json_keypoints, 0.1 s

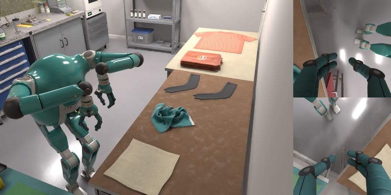R 471 -128 950, 0 0 -100, 62 78 0, 29, tips 0 -25 145, 12 21 146, -12 21 146. L 375 76 949, 0 1 -100, -100 -10 0, 28, tips 0 25 145, 12 -20 146, -12 -20 146. Base. Camera 1305 -713 1738, -53 66 -53, 79 61 -3
{"right": {"points": [471.9, -128.0, 1069.9, 456.2, -147.3, 950.0, 486.7, -109.0, 949.8], "thumb": [0.0, -25.3, 144.7], "index": [11.5, 20.8, 145.7], "middle": [-11.5, 20.8, 145.7]}, "left": {"points": [374.3, 75.8, 1068.7, 350.9, 74.1, 948.6, 398.5, 78.9, 948.8], "thumb": [0.0, 25.0, 145.2], "index": [11.5, -19.9, 146.1], "middle": [-11.5, -19.9, 146.1]}, "base": [0.0, 0.0, 0.000]}

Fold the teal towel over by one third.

{"right": {"points": [471.8, -127.9, 1070.3, 462.3, -139.5, 950.3, 480.4, -116.7, 950.2], "thumb": [0.0, -10.3, 140.7], "index": [11.5, 10.8, 143.7], "middle": [-11.5, 10.8, 143.7]}, "left": {"points": [374.0, 75.4, 1069.0, 349.7, 73.6, 948.9, 399.1, 78.6, 949.1], "thumb": [0.0, 23.8, 145.7], "index": [11.5, -22.5, 147.0], "middle": [-11.5, -22.5, 147.0]}, "base": [3.6, 3.1, 0.005]}
